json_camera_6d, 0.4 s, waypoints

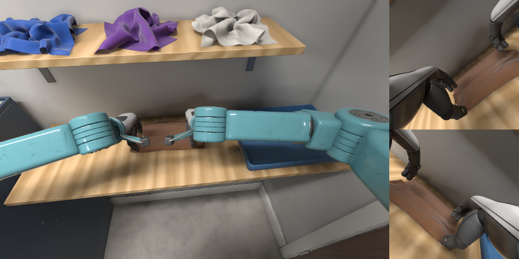R -9 17 571, -7 57 82, -11 -82 57, 50, tips 15 14 124, 21 79 126, 4 80 125. L -181 30 558, 5 56 82, 12 82 -56, 50, tips 15 -14 124, 21 -79 125, 4 -80 125. Base. Camera 490, 0 -67 -74
{"right": {"position": [-0.009, 0.017, 0.571], "rotation": [-0.991, 0.047, -0.124, -0.109, -0.818, 0.565], "gripper": 0.050, "thumb": [0.015, 0.014, 0.124], "index": [0.021, 0.079, 0.126], "middle": [0.004, 0.080, 0.125]}, "left": {"position": [-0.181, 0.030, 0.558], "rotation": [0.992, -0.123, 0.028, 0.117, 0.817, -0.565], "gripper": 0.050, "thumb": [0.015, -0.014, 0.124], "index": [0.021, -0.079, 0.125], "middle": [0.004, -0.080, 0.125]}, "base": [0.000, 0.000, 0.000]}

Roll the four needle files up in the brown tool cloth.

{"right": {"position": [-0.029, 0.023, 0.578], "rotation": [-0.980, -0.021, -0.199, -0.108, -0.781, 0.615], "gripper": 0.052, "thumb": [0.015, 0.013, 0.124], "index": [0.021, 0.080, 0.125], "middle": [0.004, 0.080, 0.125]}, "left": {"position": [-0.166, 0.031, 0.570], "rotation": [0.981, -0.185, -0.056, 0.112, 0.781, -0.615], "gripper": 0.051, "thumb": [0.015, -0.013, 0.124], "index": [0.021, -0.080, 0.125], "middle": [0.004, -0.080, 0.125]}, "base": [0.000, 0.000, 0.000]}
